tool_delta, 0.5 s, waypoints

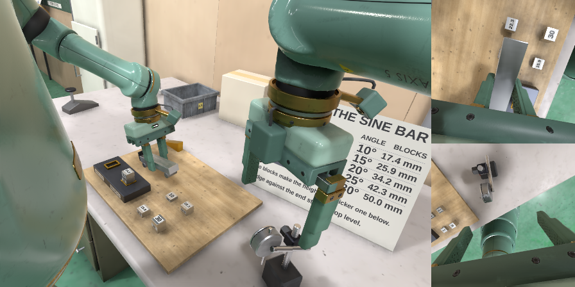R 93 229 258, 0 100 0, 45 0 -89, 110. L -119 405 580, 18 98 -11, -69 5 -73, 30. Camera 514, 4 50 86, 100 -8 0

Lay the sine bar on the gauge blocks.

R500500500500500500500 L401545478504517504470
